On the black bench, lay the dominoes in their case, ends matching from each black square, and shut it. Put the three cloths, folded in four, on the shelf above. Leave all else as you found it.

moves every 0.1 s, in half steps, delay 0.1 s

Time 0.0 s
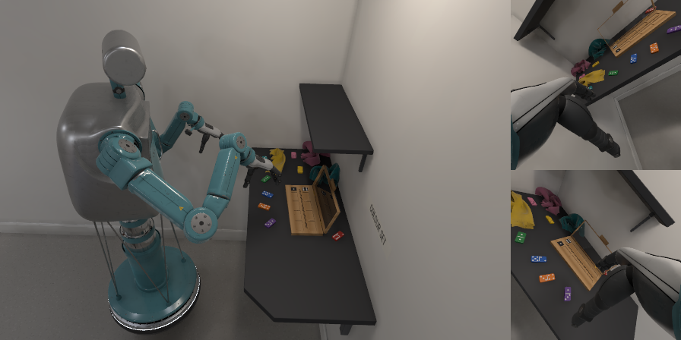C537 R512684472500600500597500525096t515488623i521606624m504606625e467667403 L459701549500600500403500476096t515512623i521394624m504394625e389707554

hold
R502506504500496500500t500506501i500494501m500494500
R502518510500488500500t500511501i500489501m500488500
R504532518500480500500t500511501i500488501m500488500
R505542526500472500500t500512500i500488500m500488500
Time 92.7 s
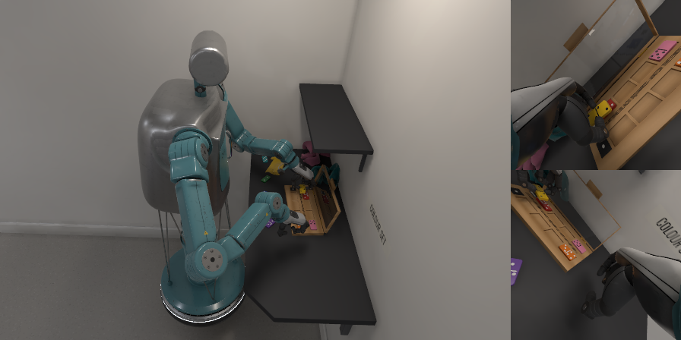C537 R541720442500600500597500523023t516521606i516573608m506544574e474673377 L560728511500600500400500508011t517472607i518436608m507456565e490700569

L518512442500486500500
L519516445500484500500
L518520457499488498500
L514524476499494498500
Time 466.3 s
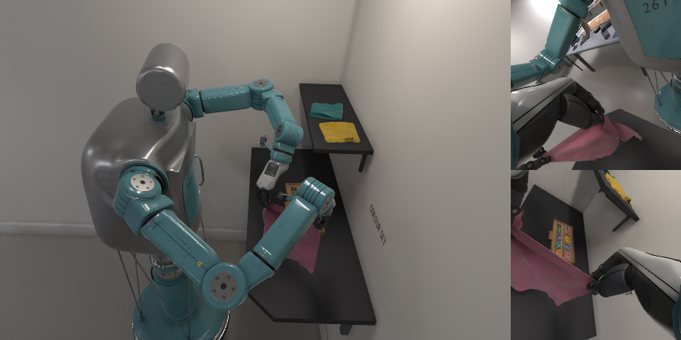C537 R552669408500600499559500580000t517544624i522552626m505540621e490651346 L514669432500600499548501587000t514460625i521447625m504447625e511620520

hold
hold
hold
hold
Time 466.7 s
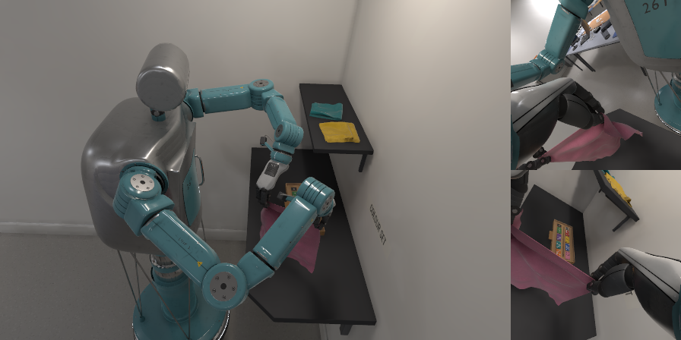C537 R552669408500600499559500580000t517544624i522552626m505540621e490651346 L514669432500600499548501587000t514460625i521447625m504447625e511620520

hold
hold
hold
hold
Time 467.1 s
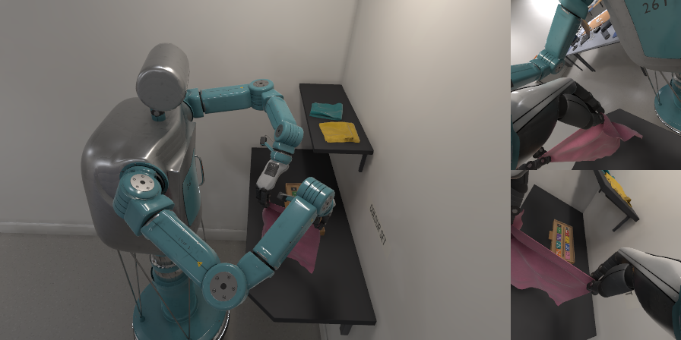C537 R552669408500600499559500580000t517544624i522552626m505540621e490651346 L514669432500600499548501587000t514460625i521447625m504447625e511620520

hold
L496500502
L494500505
L492500506
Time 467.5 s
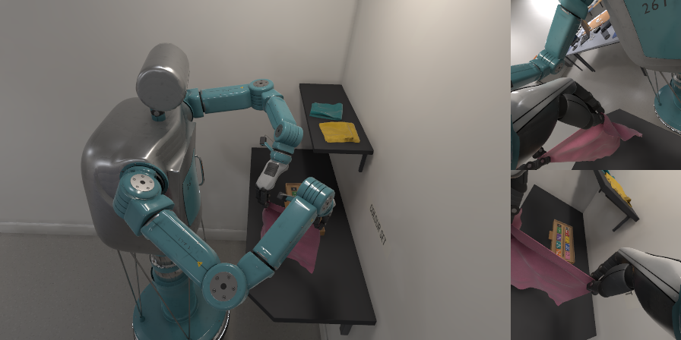C537 R552669408500600499559500580000t517544624i522552626m505540621e490651346 L513669432500600499549501587000t514460625i521446625m504447625e511620520

L492500506
L491500504t501498499
L491500504
L492500506
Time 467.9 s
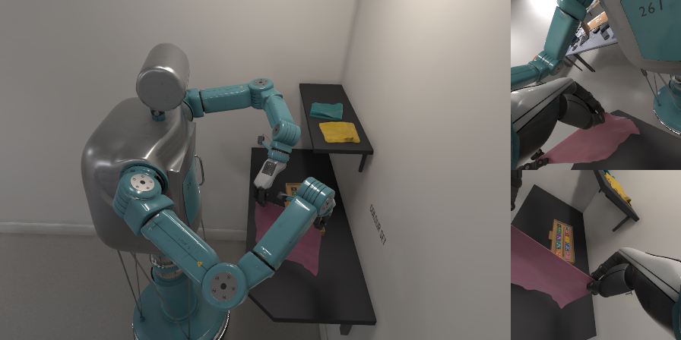C537 R552669408500600499559500580000t517544624i522552626m505540621e490651346 L511669433500600499549501587000t514460624i521447625m504447625e510619522

L492500506i500501500
hold
L498500501
hold
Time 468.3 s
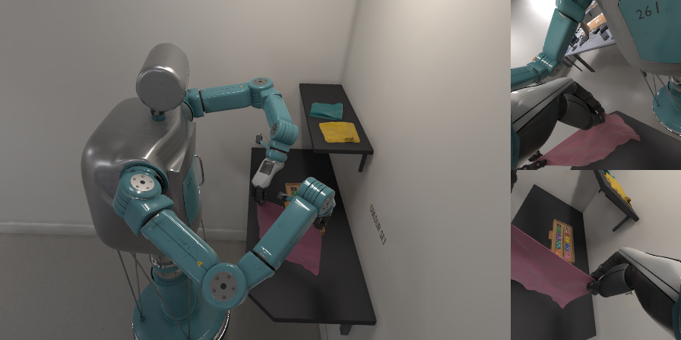C537 R552669408500600499559500580000t517544624i522552626m505540621e490651346 L510669434500600499549501587000t514460624i521447625m504447625e510619523

hold
hold
hold
hold
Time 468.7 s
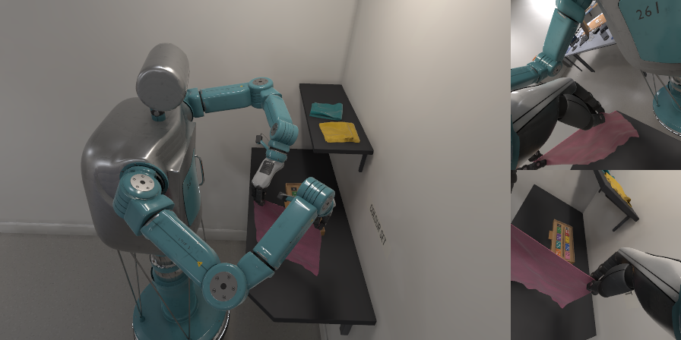C537 R552669408500600499559500580000t517544624i522552626m505540621e490651346 L510669434500600499549501587000t514460624i521447625m504447625e510619523

hold
hold
hold
hold
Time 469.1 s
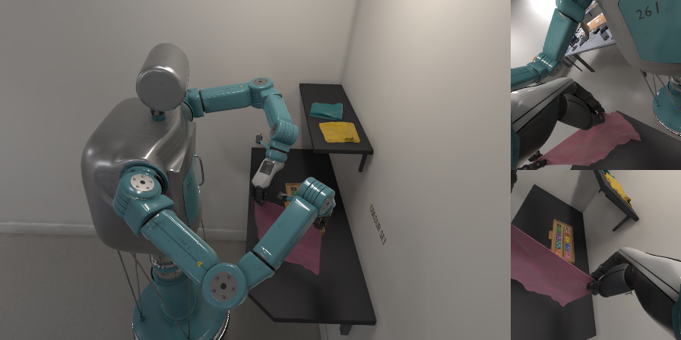C537 R552669408500600499559500580000t517544624i522552626m505540621e490651346 L510669434500600499549501587000t514460624i521447625m504447625e510619523

hold
hold
hold
hold
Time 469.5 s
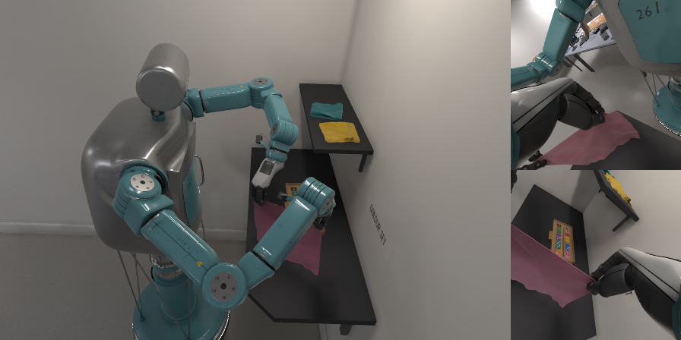C537 R552669408500600499559500580000t517544624i522552626m505540621e490651346 L510669434500600499549501587000t514460624i521447625m504447625e510619523

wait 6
Lt501496499i500502499
Lt502491497i499505498m500503499
Lt503485495i499509496m500505498
Lt503482493i499511495m501506497
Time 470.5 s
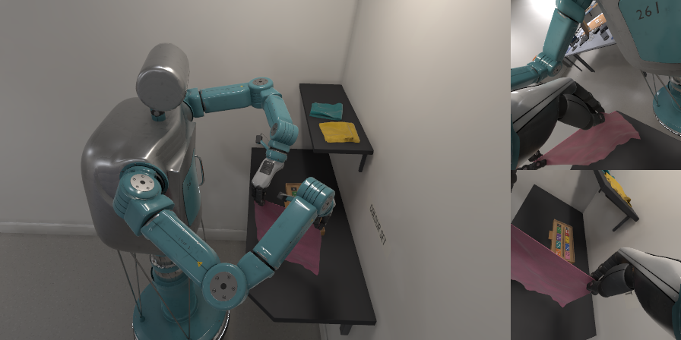C537 R552669408500600499559500580000t517544624i522552626m505540621e490651346 L510669434500600499549501587000t514459624i521447625m504447625e510619523

hold
hold
hold
hold
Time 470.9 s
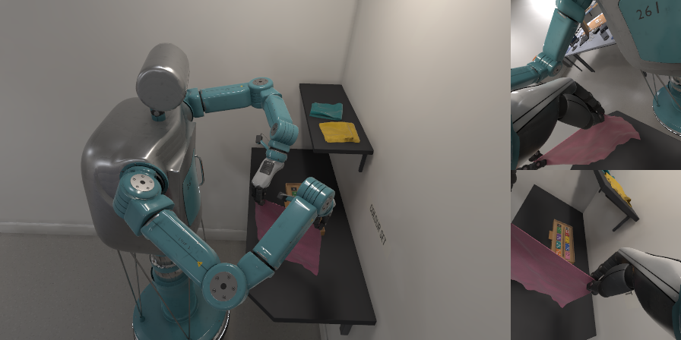C537 R552669408500600499559500580000t517544624i522552626m505540621e490651346 L510669434500600499549501587000t514457624i521447625m505448625e510619523

hold
hold
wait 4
R503500501 L502500504
R506502504 L505500506
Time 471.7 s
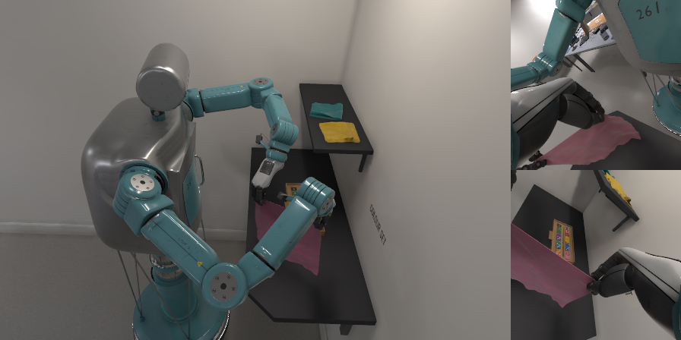C537 R552669408500600499559500580000t517544624i522552626m505540621e490651346 L510669434500600499549501587000t514457624i521447625m505448625e510619523

R511502510 L511500510500498500500
R517502514 L516500512
R523502518500502500500 L521502517502496499500
R527504521 L525502522
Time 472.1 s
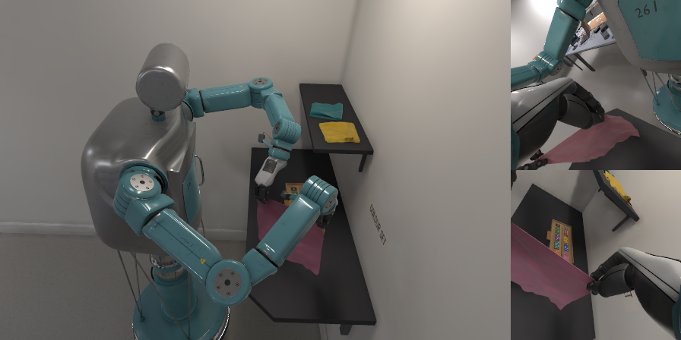C537 R555669411500600499560501580000t517544624i522552626m505540621e492651348 L513669436500600499548501588000t514457624i521447625m505448625e510620525

R530504524500502500500 L529500526500496500500
R532504527500504500500 L532500527500494500500
R533504529 L535500528500494500500e497498517
R535504528501504497500 L535502528500494500500
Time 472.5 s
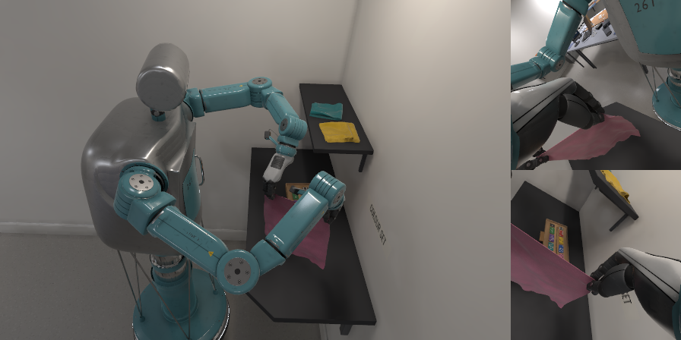C537 R561670416499600500561501579000t517544624i522552626m505540621e496650355 L520669441500600500544500590000t514457624i521447625m505448625e509621528

R535506528 L535500528
R535504528 L532500527502496499500
R531504525500504500500 L529500526503494501500
R528504523 L528500523
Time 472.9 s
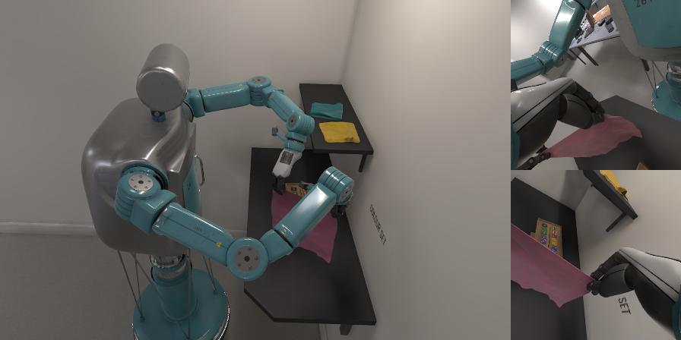C537 R568671422500600500563500578000t517544624i522552626m505540621e501649362 L527669447500600500541500591000t514457624i521447625m505448625e509621531

R523502518 L524500520500496500500
R517502514 L518502516
R513502510500502500500 L511500510500498500500
R509502505 L507502506
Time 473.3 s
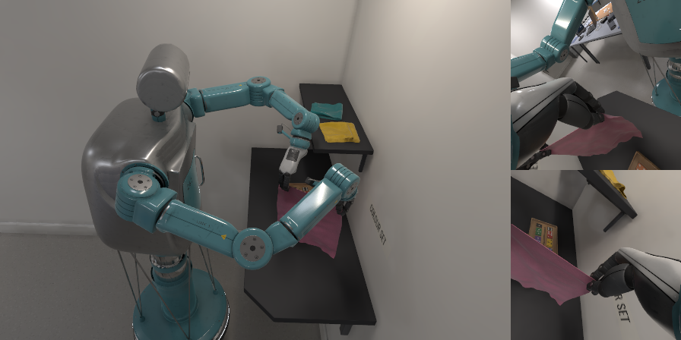C537 R573672426500600500564500577000t517544624i522552626m505540621e503648368 L531669451500600500539500592000t514457624i521447625m505448625e508622533

R502508499 L502508499
R495516494 L497516493
R492526486 L491524484
R488530479 L487530480e501506493
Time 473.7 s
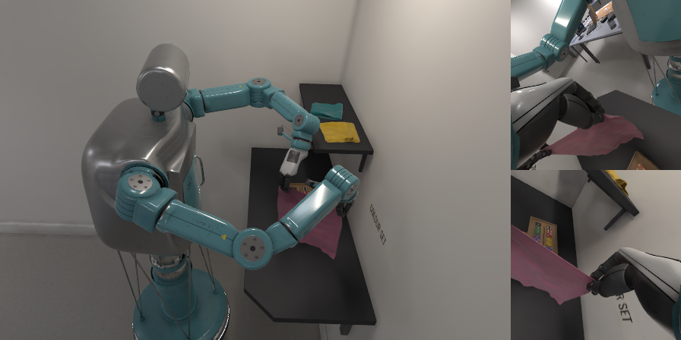C537 R573674426500600500564500577000t517544624i522552626m505540621e503648369 L532672451500600500539500592000t514457624i521447625m505448625e508623533

R484530474 L484530474
R482524469 L480524470
R481520467 L479520468
R480516465 L481516467
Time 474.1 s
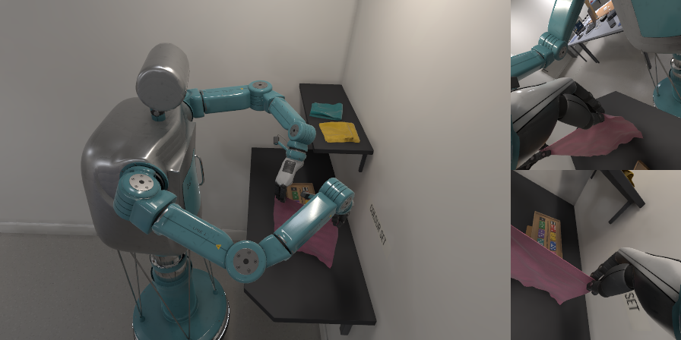C537 R569680420500600500564500577000t517544624i522552626m505540621e500653363 L528677445500600501539500592000t514457624i521447625m505448625e509625530

R479514463e478508460 L478514466
R479512463 L477512464
R478514466 L477514464
R481518467 L478518466e503498477
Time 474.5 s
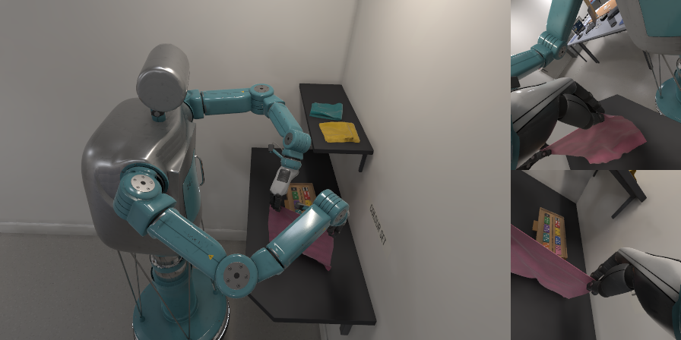C537 R565683412500600500564500577000t517544624i522552626m505540621e495655355 L524680437500600501538500592000t514457624i521447625m505448625e511626525

R481520467 L479520468
R481520467 L481518467
R481522467 L480522470
R482524469 L482524469
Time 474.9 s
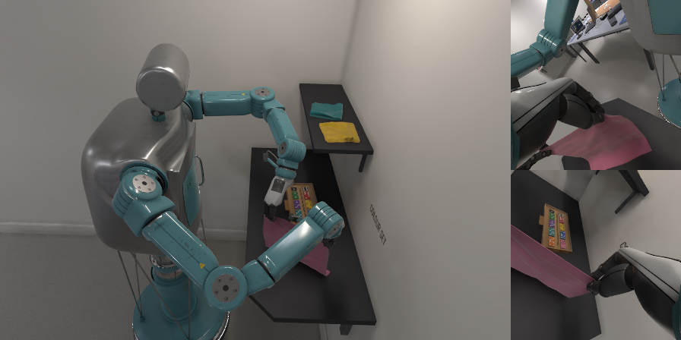C537 R560688405500600500564500577000t517544624i522552626m505540621e490657349 L519685430500600501539499592000t514457624i521447625m505448625e511627519

R482526471 L482526471
R482526471 L482528471
R482528471 L481528473
R483530472 L481528473
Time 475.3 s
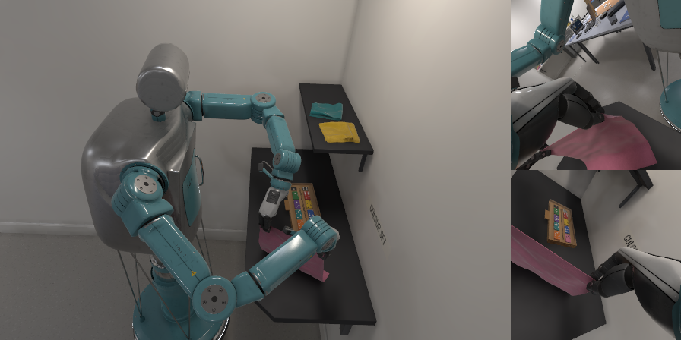C537 R557693399500600500564500577000t517544624i522552626m505540621e484659343 L515690424500600501539500592000t514457624i521447625m505448625e512630514

R484530474 L483530472
R486532473 L484532474e499510474
R486532473 L485532476
R487532475 L485532476
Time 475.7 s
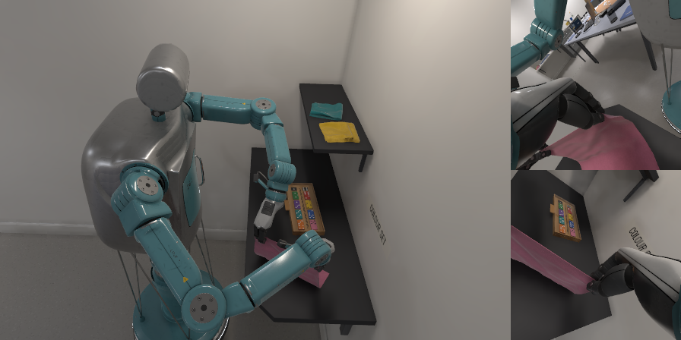C537 R553700393500600500564500577000t517544624i522552626m505540621e478661339 L512697418500600501539500592000t514457624i521447625m505448625e512633508

R485532476 L485532476
R485534476 L485532476
R487532475 L485532476
R487532475 L486532478e492534482
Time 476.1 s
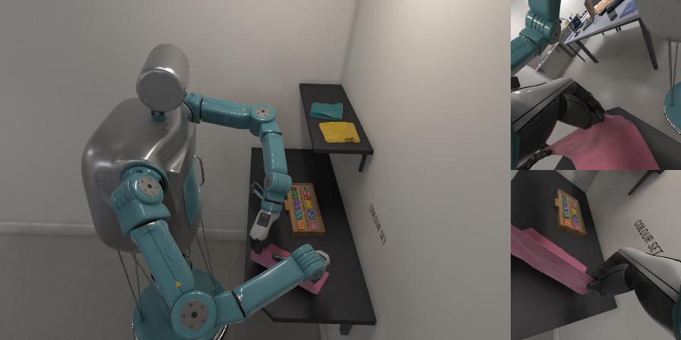C537 R550707388500600500564500577000t517544624i522552626m505540621e473663336 L509704413500600501539500592000t514457624i521447625m505448625e511637503

R489526481 L489526481e492536486
R492518486 L492520486e493528490
R497510493 Le496514495
R499504498
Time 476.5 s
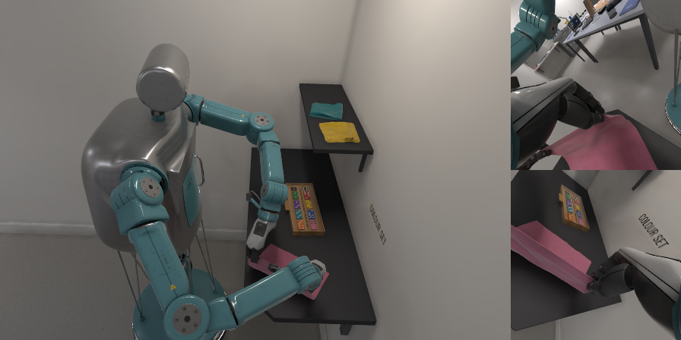C537 R548712384500600500564500577000t517544624i522552626m505540621e470664335 L506709409500600501539500592000t514457624i521447625m505448625e509643499

L498500501
hold
hold
L500500500
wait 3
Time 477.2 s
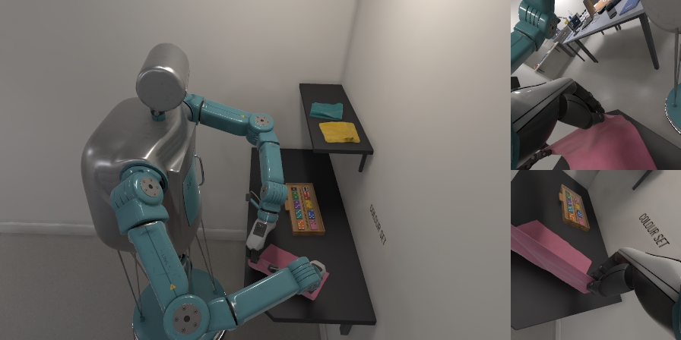C537 R548712384500600500564500577000t517544624i522552626m505540621e469664335 L506709409500600500538500592000t514457624i521447625m505448625e509644499

R504504505 L504504505
R508510512 L510510513e499518513
R513516518 L516518521e496530521
R517520523 L519522529e498526525
R519520527 L520522530e498516525
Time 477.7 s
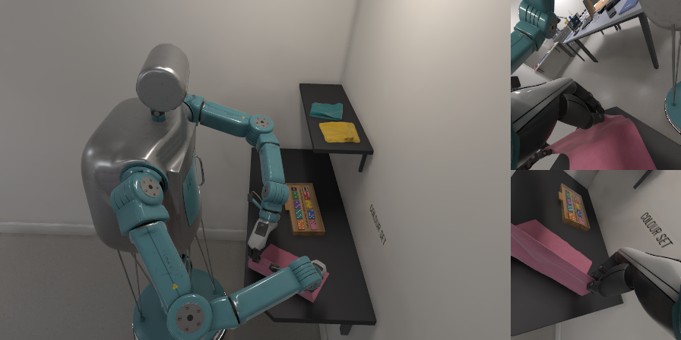C537 R549714386500600500564500577000t517544624i522552626m505540621e471665336 L508711412500600500539500592000t514457624i521447625m505448625e509647501

R519520529 L520522530e497514523
R520518526 L520520530
R519520527 L520522530
R519522527 L519524529
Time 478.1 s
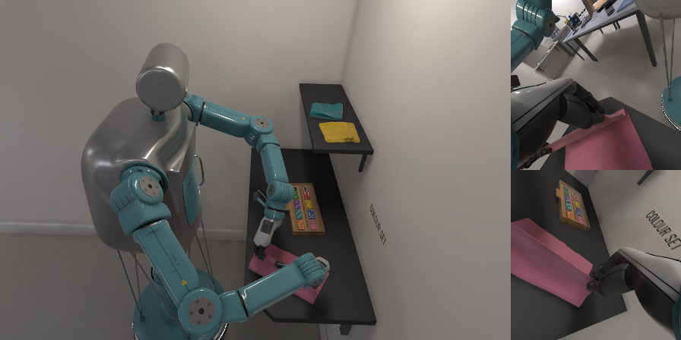C537 R553718392500600500564500577000t517544624i522552626m505540621e475668342 L513716418500600500539500592000t514457624i521447625m505448625e508651506

R518522525 L519526529
R518522525 L519526529
R518522525 L519524529
R519522527 L519524529
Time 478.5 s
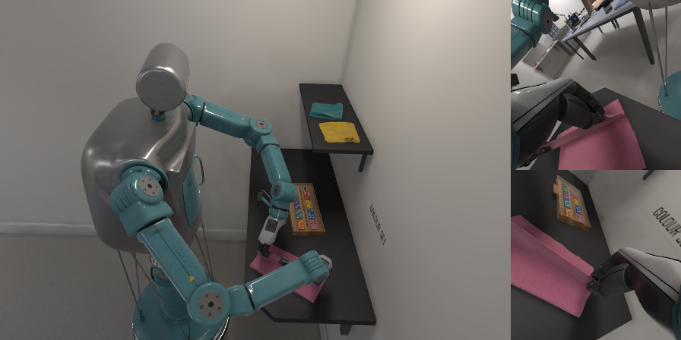C537 R557723398500600500564500577000t517544624i522552626m505540621e479671348 L517721424500600500539500592000t514457624i521447625m505448625e507654510

R517522528 L519526529
R516522526 L520526530
R515520524 L517524528
R513516520 L514518522
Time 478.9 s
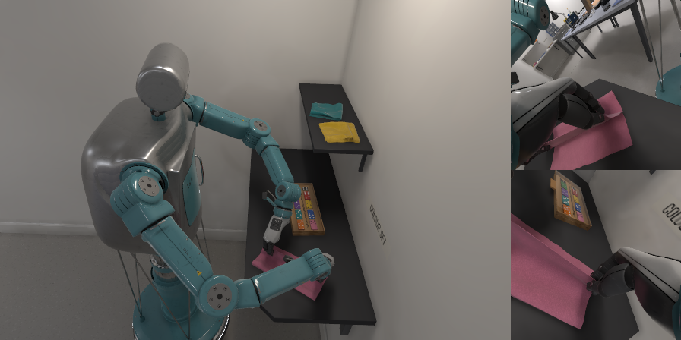C537 R561728403500600500564500577000t517544624i522552626m505540621e483673354 L521727431500600500539500592000t514457624i521447625m505448625e506657513

R511512515 L510514517
R506506508 L506508508
hold
hold
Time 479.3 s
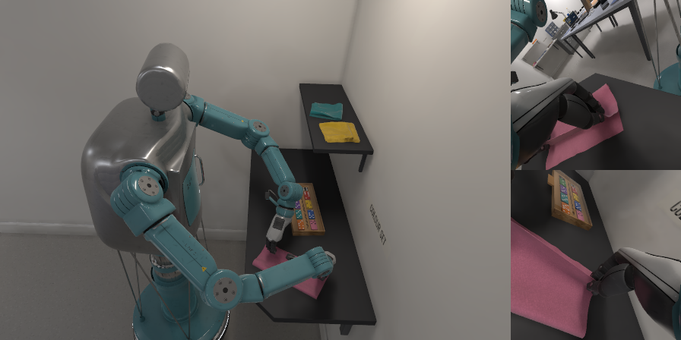C537 R563731407500600500564500577000t517544624i522552626m505540621e485673358 L523730434500600500538500592000t514457624i521447625m505448625e505659515

hold
R503502501498500501500 L502502504498500501500
R505504506495498504500 L506504508493500503500
R509506511492498506500 L508506514487502506500
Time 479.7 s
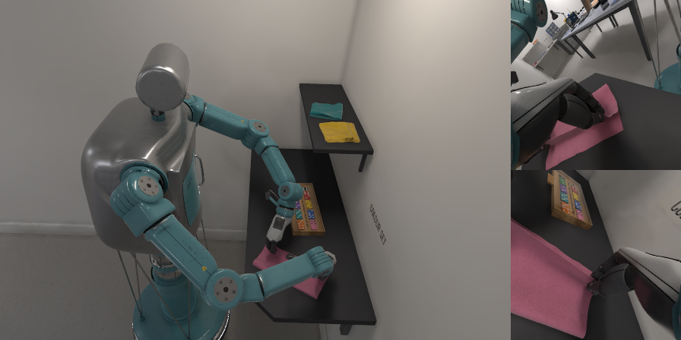C537 R563731407499600499564501577000t517544624i522552626m505540621e485673358 L524730434499600499539501592000t514457624i521447625m505448625e505659515

R512506517488496508500 L510508517482504508500
R513508518487496510500 L510510517480504509500
R513506518487496510500 L510510517482504508500
R510504513490496507500 L508508514485504505500
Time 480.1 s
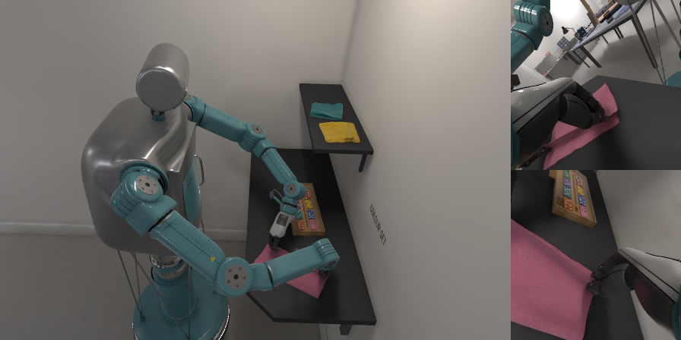C537 R565733410493599491561512578000t517544624i522552626m505540621e491671365 L526732437493599486540515590000t514457624i521447625m505448625e502665518

R508502507494498505500 L506506508488502503500
R503502503
L501502502
hold
